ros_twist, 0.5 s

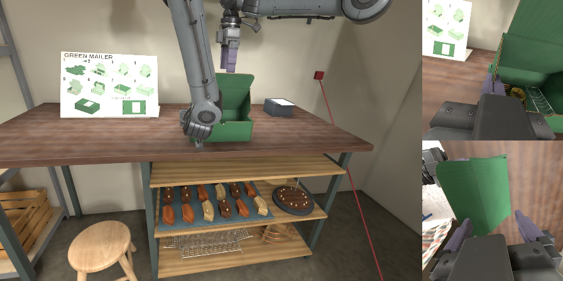R 307 21 263, 0 0 -100, 100 0 0, 94. L 265 148 106, 99 0 -13, 0 -100 -1, 6. Base. Camera -452 206 336, 89 -17 -43, -16 -99 6

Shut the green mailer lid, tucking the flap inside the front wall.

right_twist: {linear: {x: -0.040, y: -0.004, z: -0.047}, angular: {x: 0.01, y: 0.01, z: -0.02}}
right_gripper: {position: 0.094}
left_twist: {linear: {x: 0.000, y: 0.000, z: 0.000}, angular: {x: 0.00, y: 0.00, z: 0.00}}
left_gripper: {position: 0.000}
cmd_vel: {linear: {x: 0.000, y: 0.000}, angular: {z: 0.000}}
